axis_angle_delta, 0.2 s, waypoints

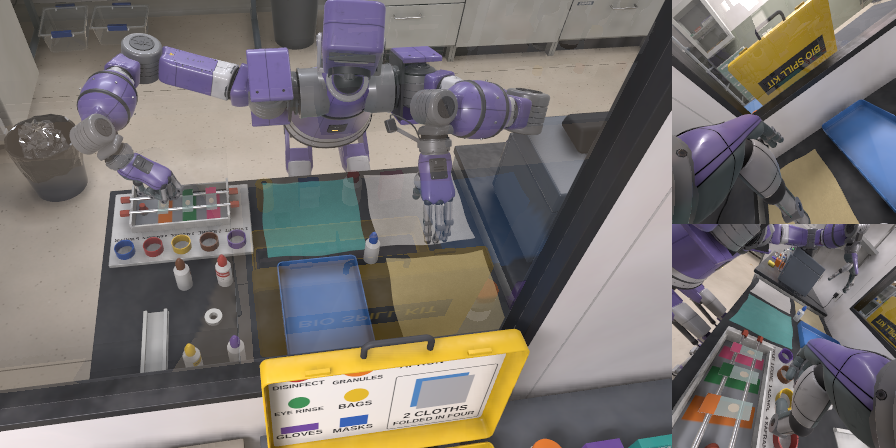R 306 -463 124, 0 2 -100, 30 96 2, 18, tips 17 24 107, 17 70 108, 7 43 74, -10 40 66. L 546 88 262, 0 0 -100, -100 0 0, 96, tips 15 12 123, 21 -106 124, 4 -106 125, -13 -107 122. Base. Camera 1295 -255 1169, -63 14 -76, 16 99 5

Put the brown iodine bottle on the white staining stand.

right position: 1.7 0.3 0.6; rotation: -0.01 -0.08 -1.00 6.1; gripper: 1.8; thumb: 0.0 0.0 0.0; index: 0.0 0.0 0.0; middle: 0.0 0.0 -0.1; ring: 0.0 0.0 0.0
left position: 0.0 0.0 0.0
